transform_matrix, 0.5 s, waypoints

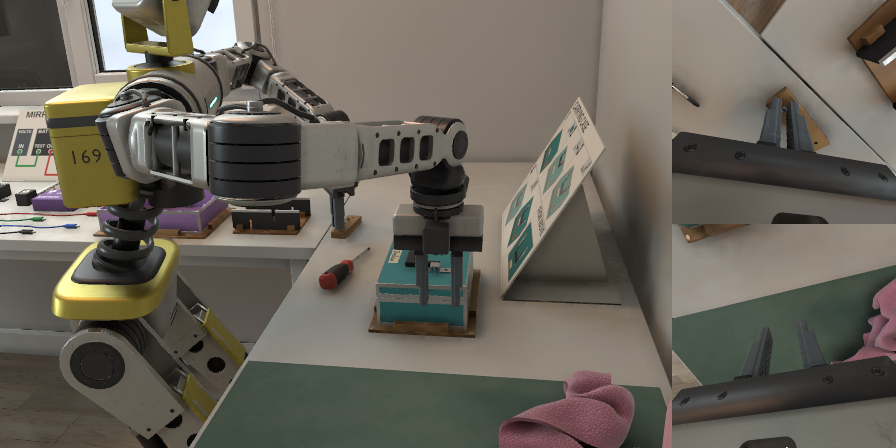R 421 -269 132, 0 0 -100, 97 -25 0, 30. L 301 315 33, 0 1 -100, -27 96 1, 8. Base. Camera 281 -1114 552, 1 94 -34, 100 -3 -6
right matrix: 0.252 0.968 0.002 0.421 0.968 -0.252 0.001 -0.269 0.002 0.002 -1.000 0.132; gripper: 0.030
left matrix: -0.963 -0.269 -0.004 0.301 -0.269 0.963 0.010 0.315 0.001 0.011 -1.000 0.033; gripper: 0.008
base: 0.000 0.000 0.000

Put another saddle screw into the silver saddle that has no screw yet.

right matrix: 0.252 0.968 0.001 0.421 0.968 -0.252 0.000 -0.269 0.000 0.001 -1.000 0.132
left matrix: -0.971 -0.240 -0.003 0.307 -0.240 0.971 0.009 0.297 0.000 0.010 -1.000 0.070
